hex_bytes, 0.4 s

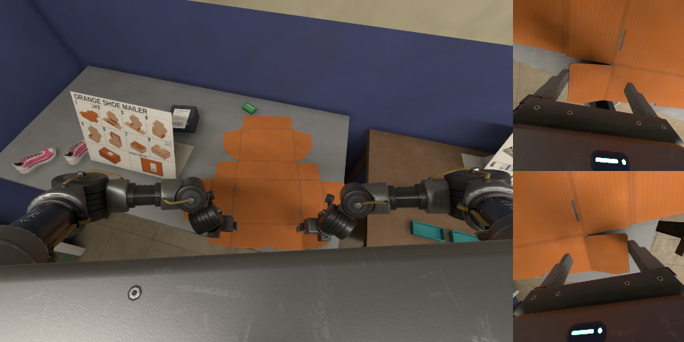R 206 790 198, -6 99 14, 100 6 1, 101. L -126 790 207, 6 99 13, 100 -5 -7, 101. Base. Camera 843, 0 87 49, 100 0 0

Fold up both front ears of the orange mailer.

7F26196259738425B339D7ED9E6621694848A4D39C800800800
